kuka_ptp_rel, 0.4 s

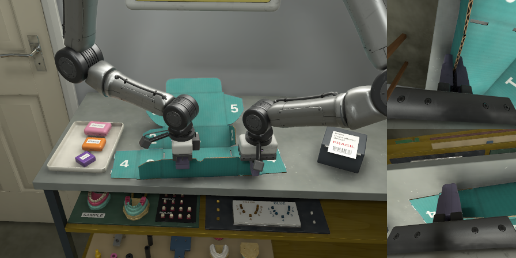R joints -42 27 -44 112 -14 -65 50, -17 -152 51, 0 0 -100, -10 100 0, 0. L joints 14 21 -116 106 3 -82 30, -10 53 55, 1 0 -100, 99 11 1, 3. Torso joints 722. Base. Camera -780 -22 704, 82 5 -57, 5 -100 0

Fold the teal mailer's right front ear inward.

R: PTP_REL {A1 6.39, A2 -2.26, A3 -0.04, A4 -2.27, A5 4.26, A6 -3.00, A7 -2.66}
R: GRIP(0.1)
L: PTP_REL {A1 0.00, A2 0.02, A3 -0.01, A4 0.19, A5 0.00, A6 -0.16, A7 0.02}
L: GRIP(0.3)
SET_torso({t1 -1.0})
